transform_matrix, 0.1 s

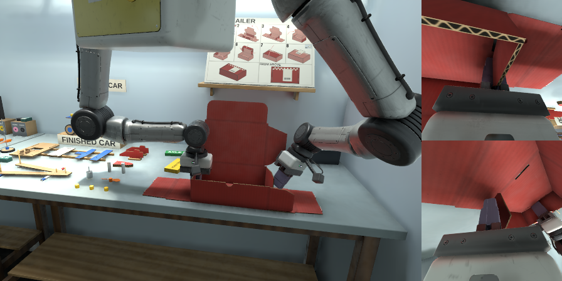R 366 -161 42, -26 38 -89, -93 15 34, 0. L 212 53 20, 1 0 -100, -50 87 0, 3. Base. Camera -369 -450 395, 76 59 -28, 62 -78 4
right matrix: -0.263 -0.928 -0.264 0.366 -0.914 0.152 0.376 -0.161 -0.309 0.340 -0.888 0.042; gripper: 0.000
left matrix: -0.867 -0.499 0.010 0.212 -0.499 0.867 0.004 0.053 -0.010 -0.002 -1.000 0.020; gripper: 0.003
base: 0.000 0.000 0.000

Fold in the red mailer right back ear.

right matrix: -0.473 -0.863 -0.180 0.349 -0.851 0.394 0.347 -0.151 -0.229 0.317 -0.920 0.049
left matrix: -0.861 -0.509 -0.002 0.211 -0.509 0.861 0.005 0.055 -0.001 0.005 -1.000 0.016; gripper: 0.000
